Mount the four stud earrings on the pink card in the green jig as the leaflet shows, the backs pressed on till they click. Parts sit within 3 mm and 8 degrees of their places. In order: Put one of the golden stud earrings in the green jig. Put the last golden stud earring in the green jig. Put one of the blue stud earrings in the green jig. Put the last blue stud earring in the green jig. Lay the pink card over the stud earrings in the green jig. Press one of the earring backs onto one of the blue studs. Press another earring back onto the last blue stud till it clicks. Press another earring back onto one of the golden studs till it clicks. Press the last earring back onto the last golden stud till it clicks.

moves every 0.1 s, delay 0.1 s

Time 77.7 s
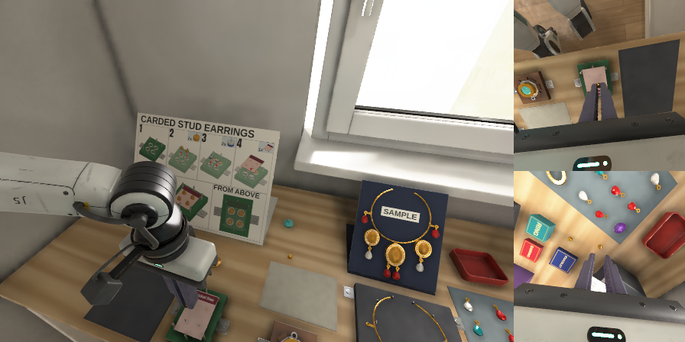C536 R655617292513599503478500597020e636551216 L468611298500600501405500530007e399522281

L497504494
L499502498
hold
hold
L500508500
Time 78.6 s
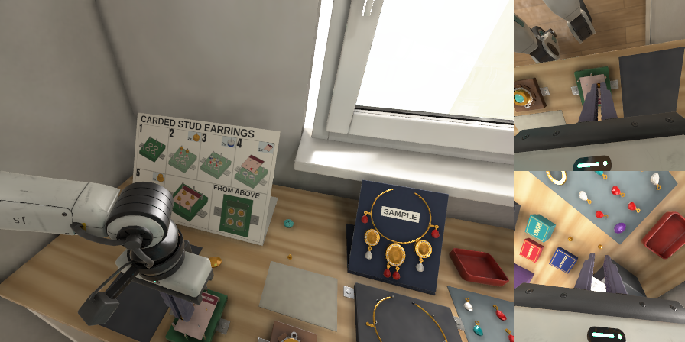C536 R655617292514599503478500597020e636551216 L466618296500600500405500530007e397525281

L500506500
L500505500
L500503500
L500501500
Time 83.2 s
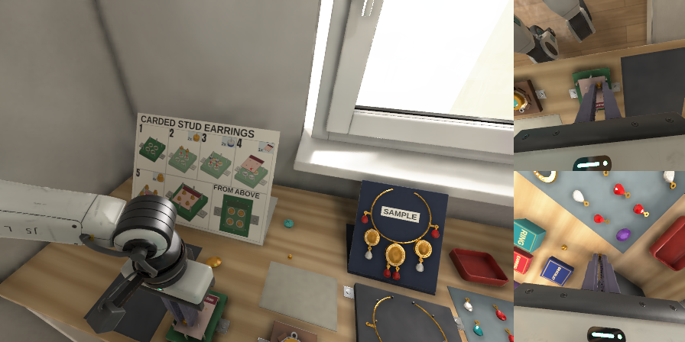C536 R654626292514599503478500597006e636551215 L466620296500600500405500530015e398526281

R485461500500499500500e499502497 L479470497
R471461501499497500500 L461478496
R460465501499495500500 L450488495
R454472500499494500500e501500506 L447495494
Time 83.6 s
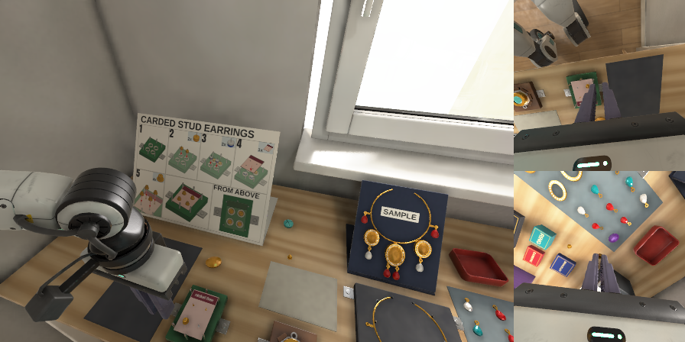C536 R645611292514599504475500597006e636551214 L455610295500600500405500530015e389522273

R451476500500493501500 L447499494
R450477501500492501500 L450500494
R449478501499492501500 L457501494
R449478501499492501500e504493525 L464501496
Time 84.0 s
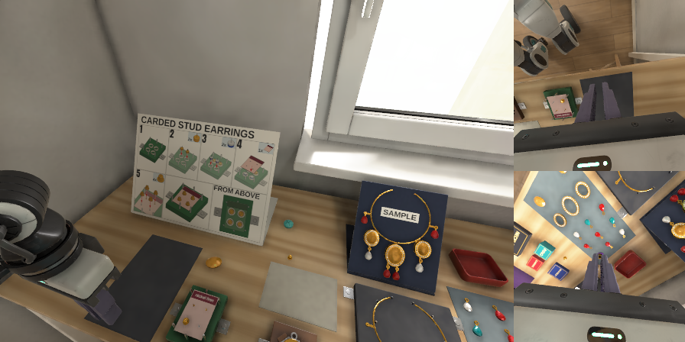C536 R621599292514599506463500593006e637550220 L431610292501600500405501530015e371528249

R450478501499492501500e504492528 L472500498e490505476
R450477501500491501500e503488532 L480500498e494500483
R449477501500491501500 L489500499e497499491
R449477501499491501500 Le499501498
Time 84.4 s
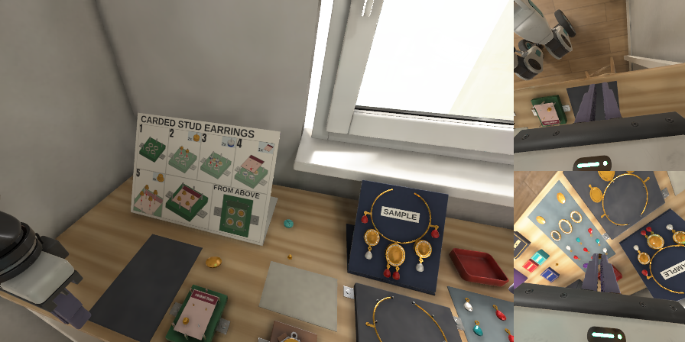C536 R599589293513599507451500587006e638544233 L422609291500600500405500530015e367528241

R449477502499490501500
R449477502500490501500
R448478501500490501500
R447479501500490502500
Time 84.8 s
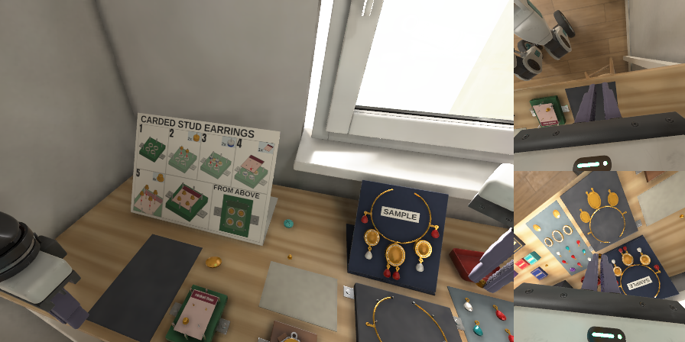C536 R578579293512599509439500579006e634532254 L422610291500600500405500530015e367529241

R446482502499490502500e475464545
R445486502499490501500
R444491501500490501500
R443496501500490502500
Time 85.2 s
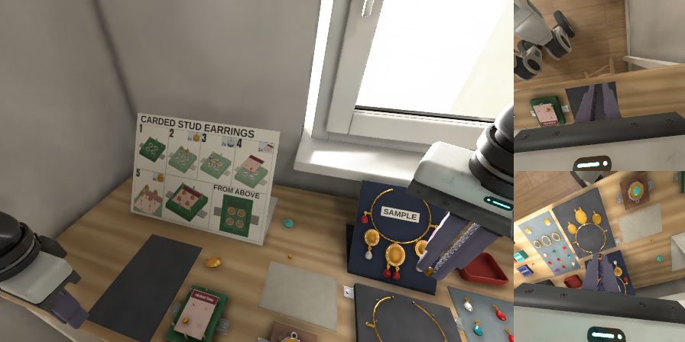C536 R555573293511599510428501569006e621517274 L422610291500600500405500530015e367529241

R443498501500490502500e455475537
R442499502500490501500e451477535
R442500502500491501500e448482531
R442501502500491502500e447488527
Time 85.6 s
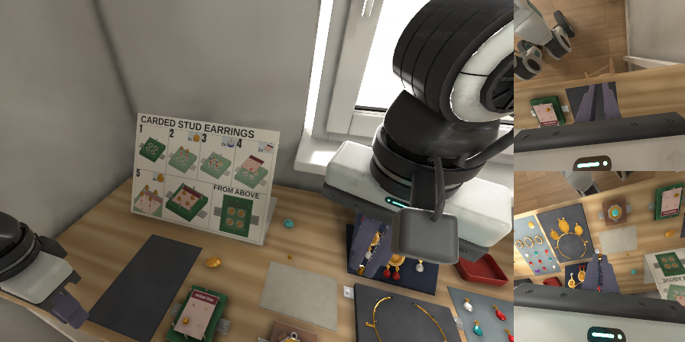C536 R531572294509599511419501558006e600507290 L422610291500600500405500530015e367529241

R442500502500491502500e447489522
R442500501500491501500e446491518
R443500501500491501500e446494513
R442500502500491501500e447496509
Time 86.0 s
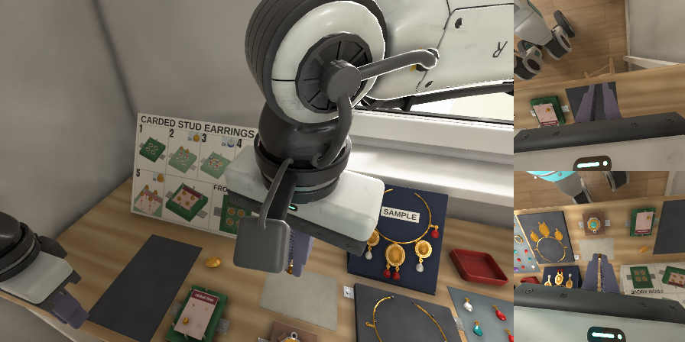C536 R510572294508599512412501548006e582504296 L422610291500600500405500530015e367529241

R442500502500492502500
R443503502500492502500
R447512502500493501500
R452522502501493501500
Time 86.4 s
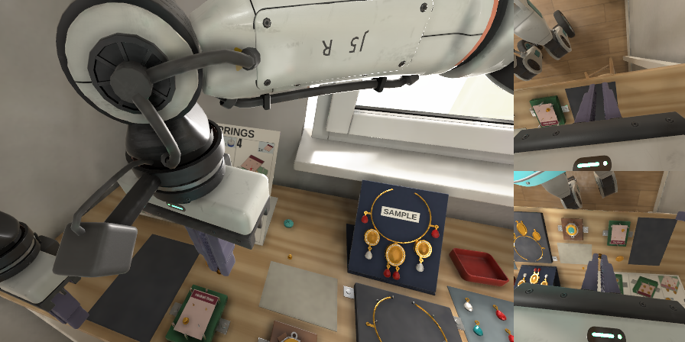C536 R483574294506599512407501536006e553504299 L422609291500600500405500530015e367529241

R466537501501494501500
R482548502501496501500
R493553502e491522507
R497551501e493520506
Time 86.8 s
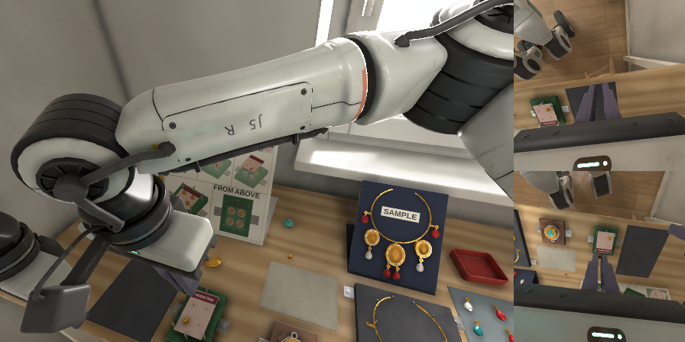C536 R473593294505599513405501530006e542513301 L422609291500600500405500530015e367529241

R499544500500500501500
R500537500
R500528500
R500520500
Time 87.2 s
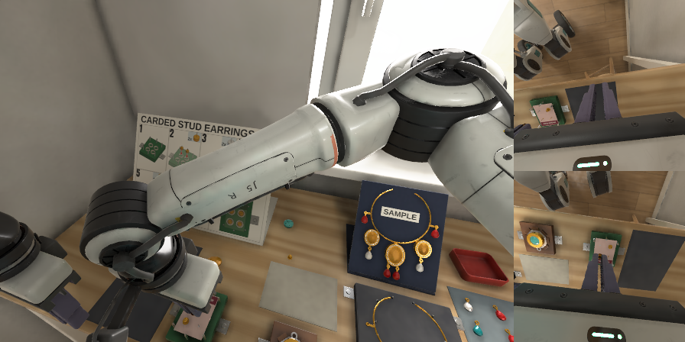C536 R473609294504599513405500530006e540520303 L422610291500600500405500530015e367529241

R500510501
hold
hold
R500508499
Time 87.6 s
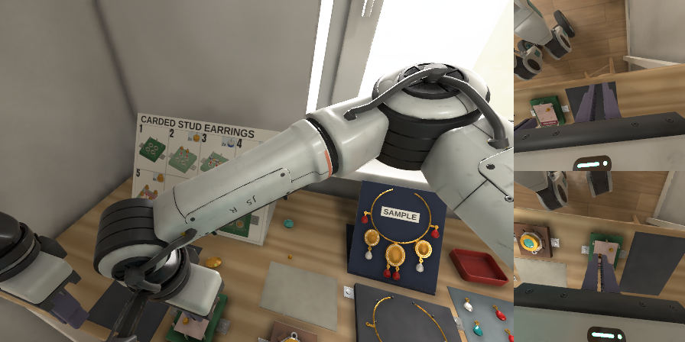C536 R473613294504599513405500530006e540522304 L422610291500600500405500530015e367529241

R499516498
R499516498
R500511499
R500508500
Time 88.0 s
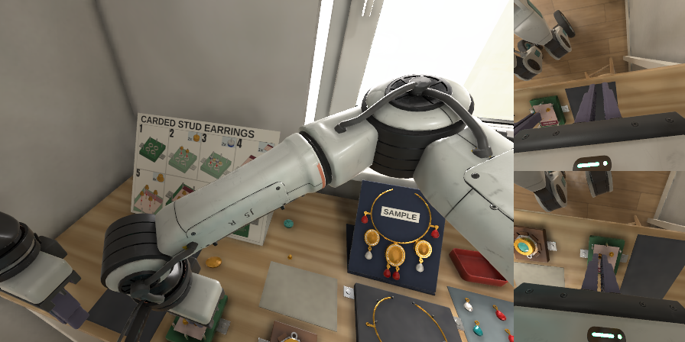C536 R473619294504599513405500530006e538526304 L422610291500600500405500530015e367529241

R500506500
R500504500
R500503500
R500502500
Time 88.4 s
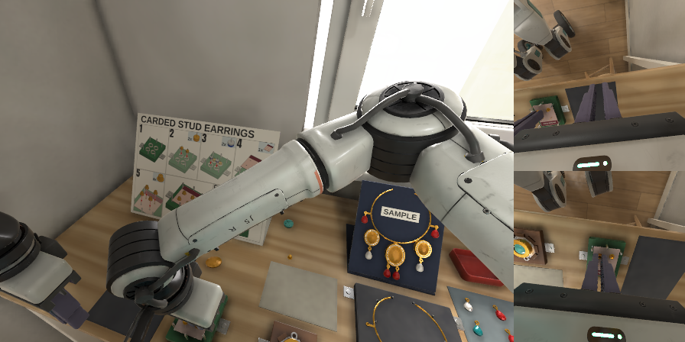C536 R473621294504599513405500530006e538527304 L422610291500600500405500530015e367529241

hold
hold
hold
R500505500
R500510500
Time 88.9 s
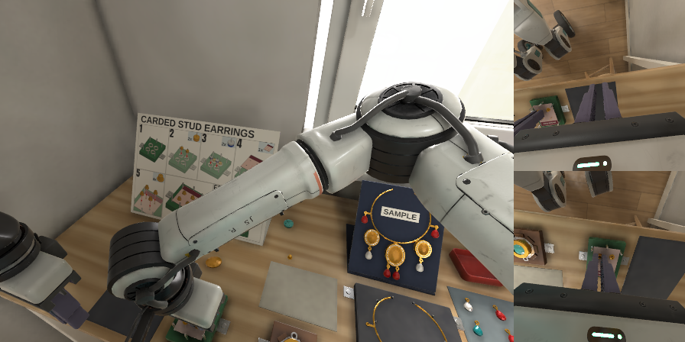C536 R473621294504599513405500530006e538527304 L422610291500600500405500530015e367529241

R500511500
R500513500
R500513500
R500512500
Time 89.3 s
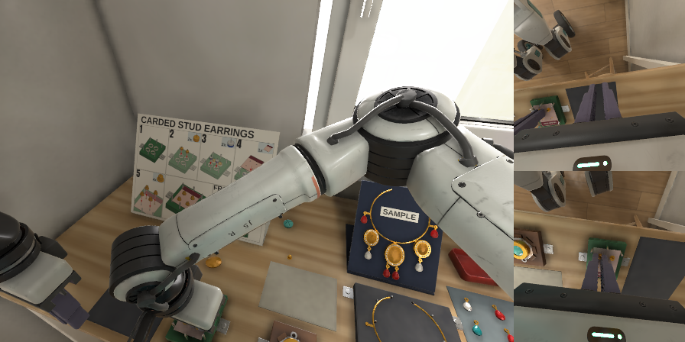C536 R473622294504599514405500530006e537528304 L422610291500600500405500530015e367529242

R500507500
R500500500
R500497500
R500495500
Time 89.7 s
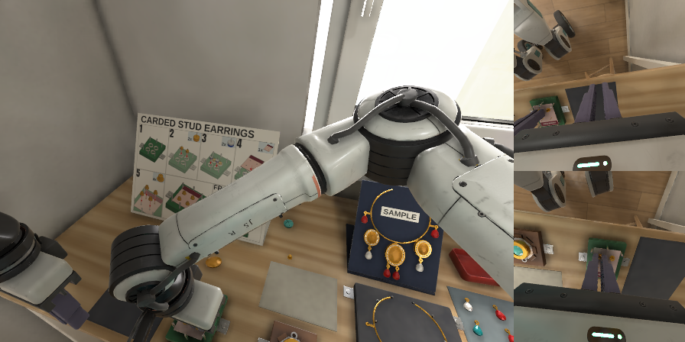C536 R473622294504599513405500530006e538528304 L422610291500600500405500530015e367529241

hold
hold
hold
hold
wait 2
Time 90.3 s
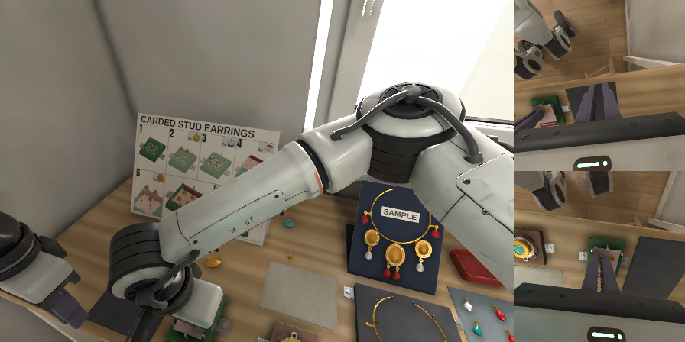C536 R473621294504599513405500530006e538527304 L422610291500600500405500530015e367529241

R500502500
R500504500500500500510
R500504500500500500508
hold
hold
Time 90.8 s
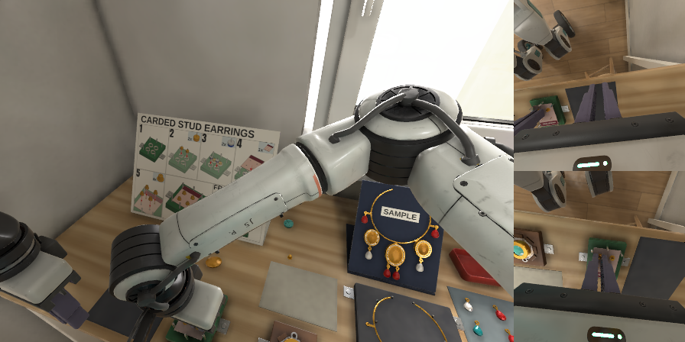C536 R473622294504599513405500530010e538528304 L422610291500600500405500530015e367529241

hold
hold
hold
hold
R501484500
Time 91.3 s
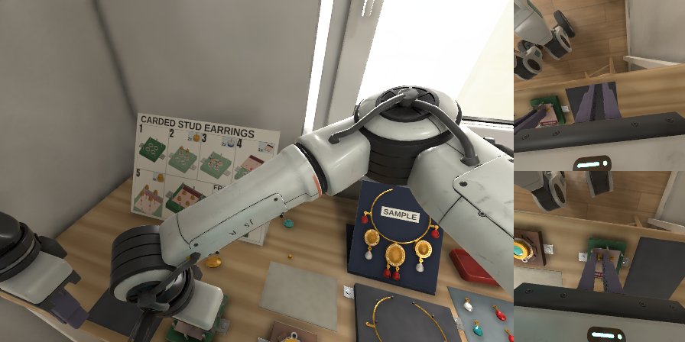C536 R473622294504599513405500530014e537528304 L422610291500600500405500530015e367529241

R505469501 L502500501
R520466503 L513500505
R537470504 L525501510500500500503
R548477506 L537501516500502500500
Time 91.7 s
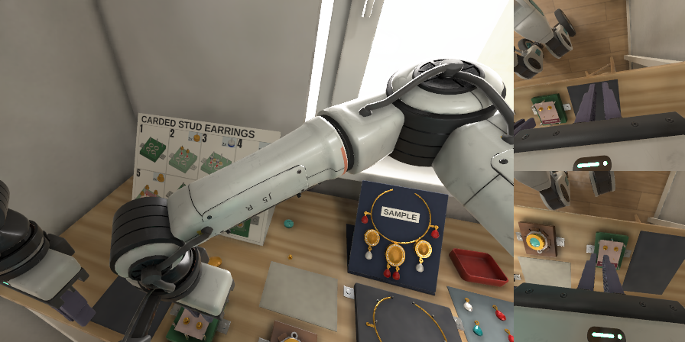C536 R479610295504599514405500530014e543522305 L426610293500600500405500530015e369528244

R552484506e553485500 L545500520501503499500
R554488506e555487496 L549501520502504499500
R555489506e557491492 L550501521503505499500
R555489506e559496488 L550501522503506499500
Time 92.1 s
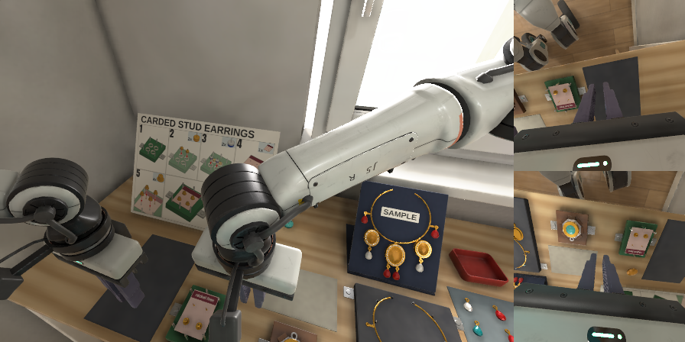C536 R504602297503599514405499530014e573514303 L447610302500600502407499536018e383523267

R555489506e559497482 L550501522503506498503
R555489506e559499477 L550501521502506498500
R554489506e558502472 L550501521502506498500
R553489506 L550501522503506498500
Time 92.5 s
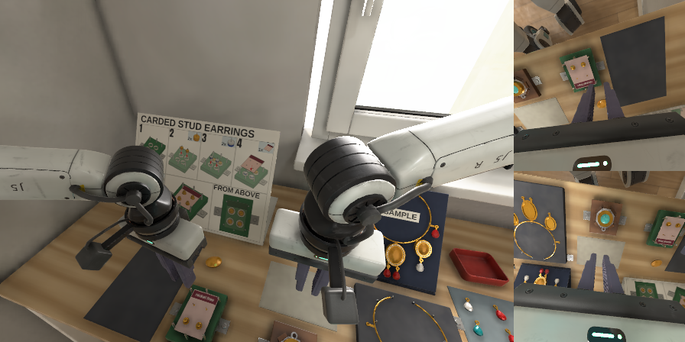C536 R528597300503599514405499530014e599514293 L469611311502600505410500544021e400523282

R550489506 L550501522503506498500e541501522
R543490505 L550501521503506498500
R536493504 L550501522503506498500
R528494503 L550501522503506498500
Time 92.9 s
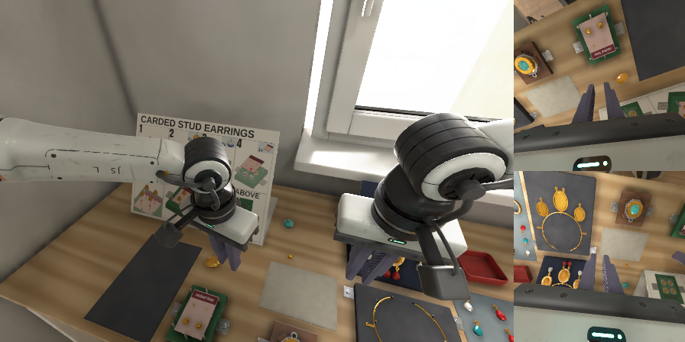C536 R547593302503599514405499530014e618519279 L491611321505600508415500552021e419525291

R520496502 L549501521503506498500
R511498501 L548501520502505498500
L545502520502504499500
R500500501 L539504517502503499500
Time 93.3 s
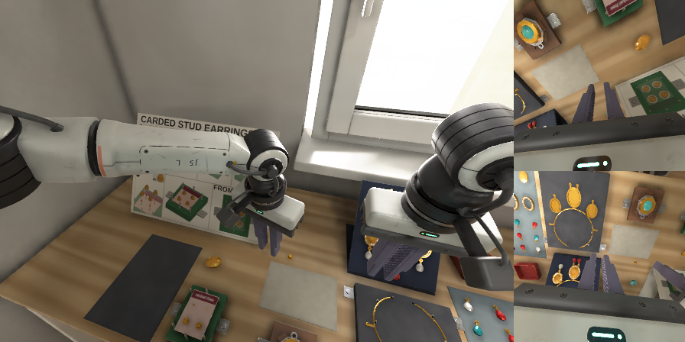C536 R553592302504599513405500530014e623521274 L512612329507599510419500558021e439530295

L531507514502502499500
L519511510
L510513505
L503509502
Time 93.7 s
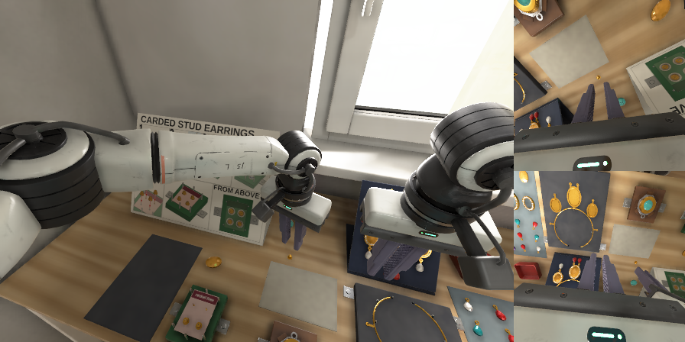C536 R553592303504599513405500530014e622521274 L522616333508599511420500560021e450534295

hold
hold
L500499501
hold
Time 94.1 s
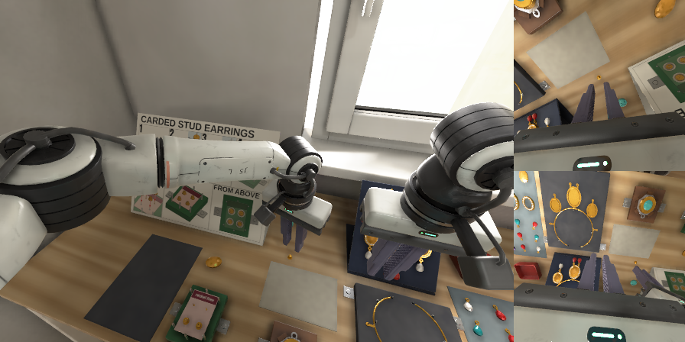C536 R553592303504599513405500530014e622521274 L522617334508599511420500560021e450535295

L500502500
L500512500
L500522501500501500500
L500523501
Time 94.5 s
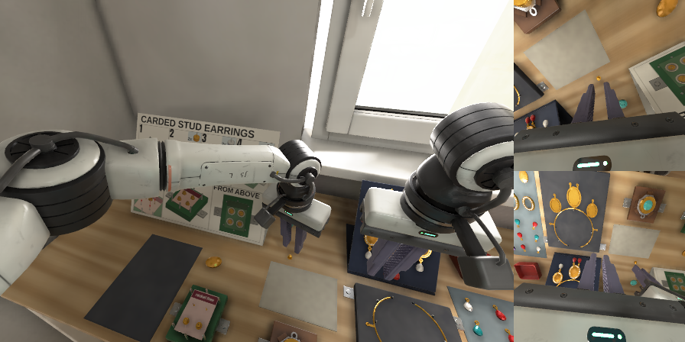C536 R553592303504599513405500530014e622521274 L522622334508599511420500560021e451537295

L500519500
L500513500
L500508500
L500504500
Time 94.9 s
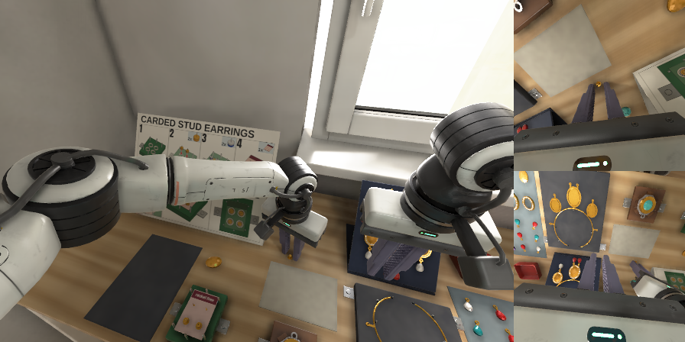C536 R553592303504599513405500530014e622521274 L522628334508599511420500561021e451541295

hold
hold
L500500500500500500479
hold
hold
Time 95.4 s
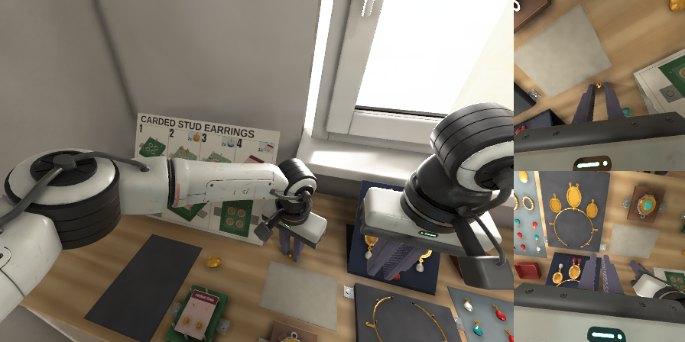C536 R553592303504599513405500530014e622521274 L522628334509599511420500561017e451541295

hold
hold
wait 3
R513502496 L500486499
R528504492499502500503 L497472498
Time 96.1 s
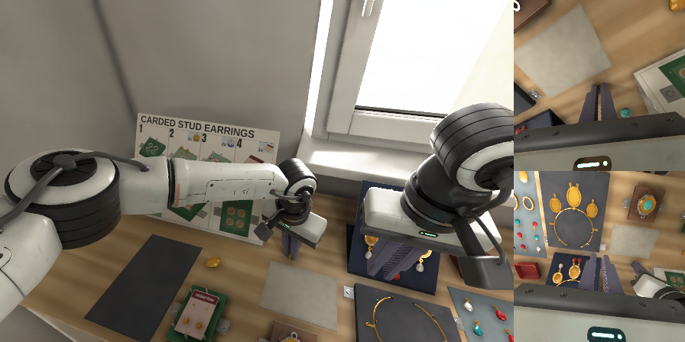C536 R555592302504599513405500530014e624522272 L522626334509599511420500561007e451540295

R540507488499508501500 L486467492500497500500e481474501
R546509487499514500500 L473471485499494500500
R547509486499517500500 L463480479499493500500
R546509486498517500500 L457489475499492500500
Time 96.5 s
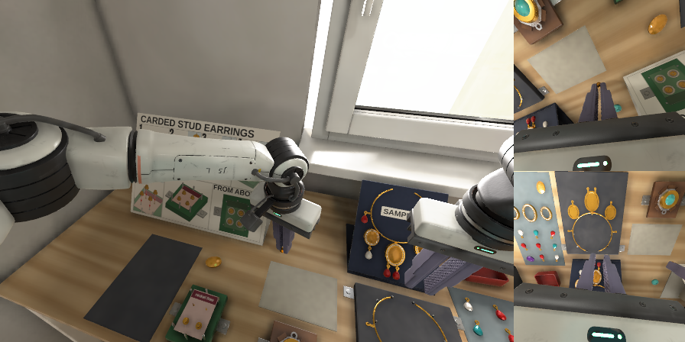C536 R573596297505599511412499547017e635534252 L512614328508599512416500555007e438529295

R544508487498518500500 L454495474499490500500
R542508488498518500500 L454497474499490501500
R540508488498518500500e501525462 L454498474499490501500
R539507489498518500503 L454498474499490501500
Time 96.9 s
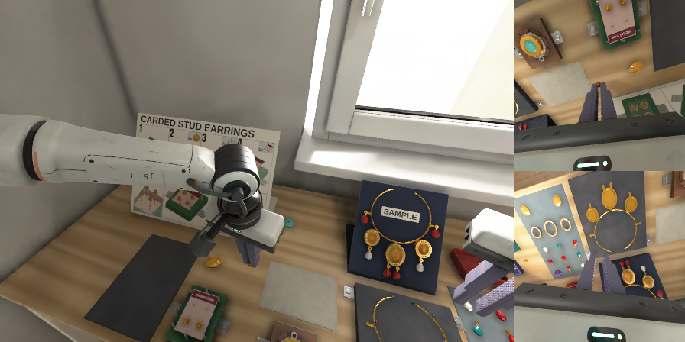C536 R589599292506600507425499566017e638543237 L495612318507599513410501544007e423525292

R537507490499518500500 L456498475499491501500e460489482
R536508489499518501500 L459498476499492500500e465492481
R536507489499518501500e496505470 L464499479499494501500e468495482
R537507489499518500500e496494472 L470501483499495501500e474498484
